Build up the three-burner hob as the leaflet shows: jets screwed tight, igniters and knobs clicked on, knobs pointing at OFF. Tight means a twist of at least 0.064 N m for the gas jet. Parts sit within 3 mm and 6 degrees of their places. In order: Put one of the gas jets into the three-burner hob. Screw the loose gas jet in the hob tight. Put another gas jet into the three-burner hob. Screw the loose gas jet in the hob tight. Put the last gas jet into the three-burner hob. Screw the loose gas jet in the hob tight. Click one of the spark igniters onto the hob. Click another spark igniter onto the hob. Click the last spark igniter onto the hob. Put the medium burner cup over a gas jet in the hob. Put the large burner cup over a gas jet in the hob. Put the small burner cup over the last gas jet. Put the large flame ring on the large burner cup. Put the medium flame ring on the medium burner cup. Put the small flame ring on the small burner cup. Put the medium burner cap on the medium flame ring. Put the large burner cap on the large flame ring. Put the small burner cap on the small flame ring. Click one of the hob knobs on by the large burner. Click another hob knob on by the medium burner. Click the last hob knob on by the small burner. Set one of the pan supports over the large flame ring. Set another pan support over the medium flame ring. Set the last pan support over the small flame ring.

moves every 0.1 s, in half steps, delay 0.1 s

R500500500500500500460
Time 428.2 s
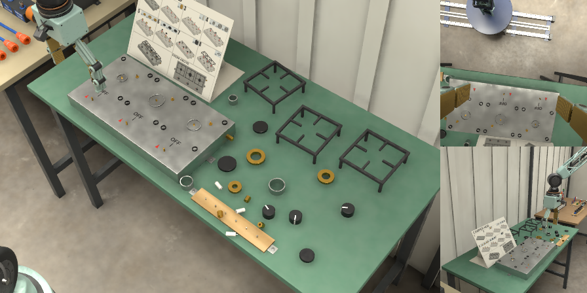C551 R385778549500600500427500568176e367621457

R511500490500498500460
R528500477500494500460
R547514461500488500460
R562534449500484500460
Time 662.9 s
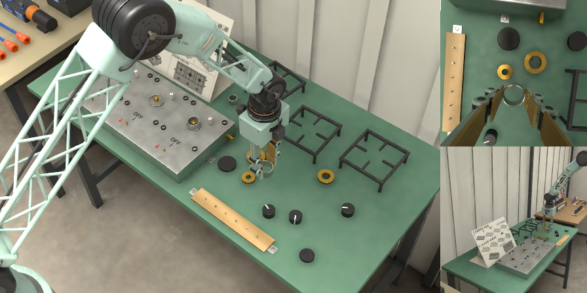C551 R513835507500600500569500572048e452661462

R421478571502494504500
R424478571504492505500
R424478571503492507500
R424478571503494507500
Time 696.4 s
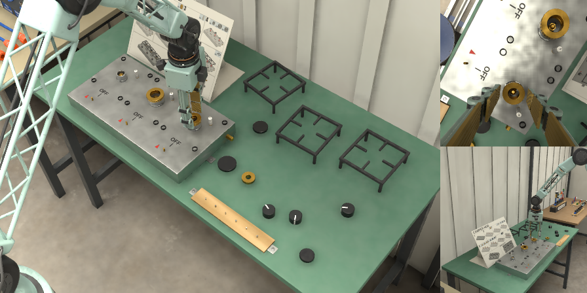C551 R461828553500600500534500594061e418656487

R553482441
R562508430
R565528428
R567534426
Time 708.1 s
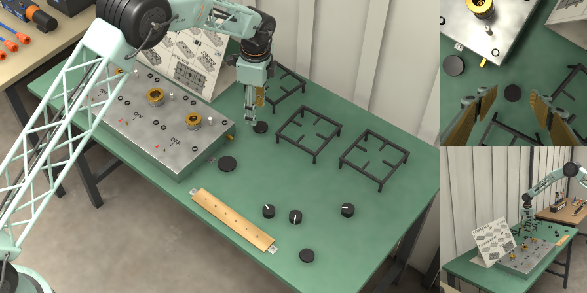C551 R512836559498600500534501594075e447681490

R512548496
R503528499
hold
hold
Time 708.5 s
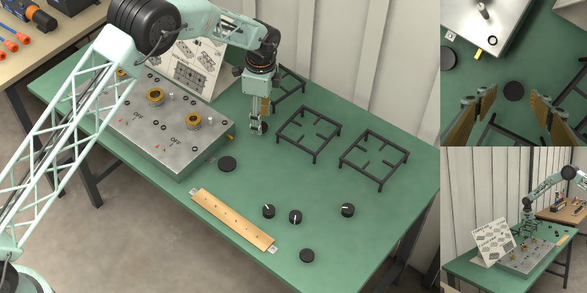C551 R514845558499600499534501594076e451687491

R497500501501500498500
hold
R500504500500502500489
R502514501500508500500
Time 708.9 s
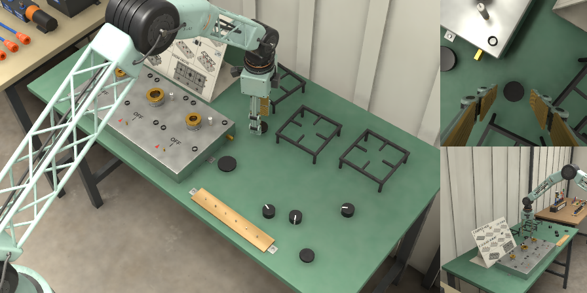C551 R514845558500600500535500594075e450687491

R500522500500508500500
R498522499
R500516500
hold
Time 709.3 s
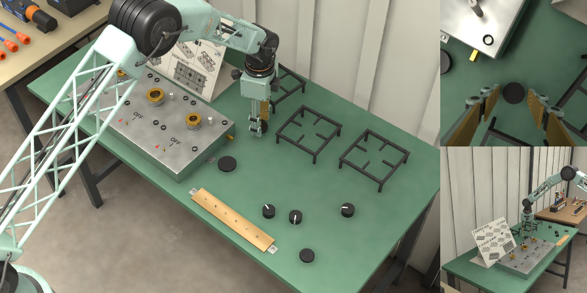C551 R514849558500600500538500592064e451689492

hold
R500498500500500500460
R500500500500500500460
R500500500500500500460
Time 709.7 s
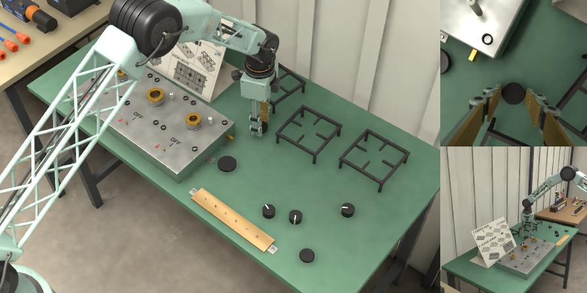C551 R514849558500600500538500592050e452690492

R500500500500500500490
R500500500500500500490
R500500500500500500490
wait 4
R497474501
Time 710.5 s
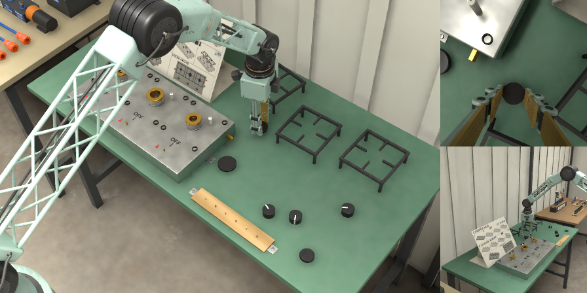C551 R514849558500600500538500592049e452689492

R491448499
R473424498
R454422498
R429434494
